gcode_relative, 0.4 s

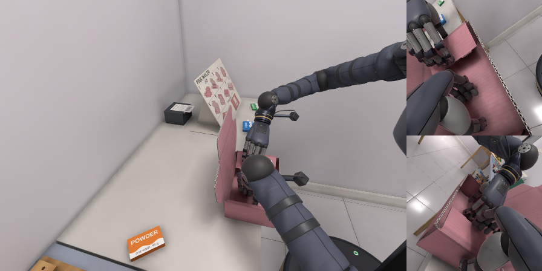R 460 -99 62, 16 20 -97, 0 98 20, 63, tips 15 8 125, 21 87 126, 4 86 125, -12 85 122, -28 86 109. L 452 43 21, -1 12 -99, -10 99 12, 41, tips 15 -19 124, 21 -75 125, 3 -75 125, -12 -76 121, -28 -77 109. Base. Camera 474 461 543, 25 -79 -56, -96 -28 -4

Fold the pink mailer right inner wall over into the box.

T1 G91 G1 X-1.8 Y-0.1 Z-10.1 A-2.6 B-0.1 C-0.1 S43.8
T1 M100 (thumb) 0.5 4.7 0.0
T1 M100 (index) 0.0 0.2 -1.0
T1 M100 (middle) -0.1 1.5 0.1
T1 M100 (ring) 0.0 0.2 0.0
T1 M100 (little) 0.1 1.8 0.1
T2 G91 G1 X0.0 Y0.0 Z0.0 A0.0 B0.0 C0.0 S49.4
T2 M100 (middle) 1.1 0.2 -0.1
